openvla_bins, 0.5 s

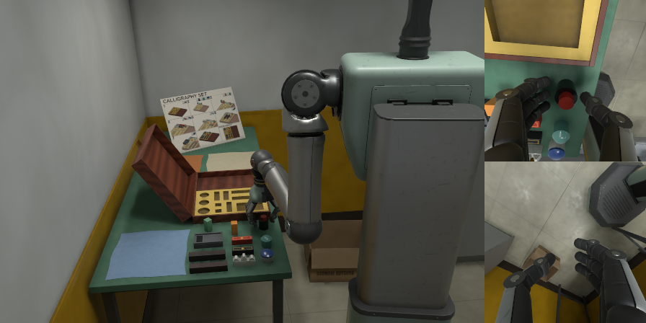R 695 78 1479, 3 91 42, -73 31 -61, 30, tips 0 -25 145, 23 23 147, 0 23 146, -23 23 146. L 76 209 1478, 4 91 42, 100 -7 4, 47, tips 0 33 145, 23 -32 146, 0 -32 146, -23 -32 147. Base. Camera 858, -4 -90 -42

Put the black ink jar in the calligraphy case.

128 128 128 128 128 128 61 128 128 128 128 128 128 128 128 128 128 128 128 128 128 128 128 128 128 68 128 121 128 128 134 128 128 134 128 128 134 128 128 128 128
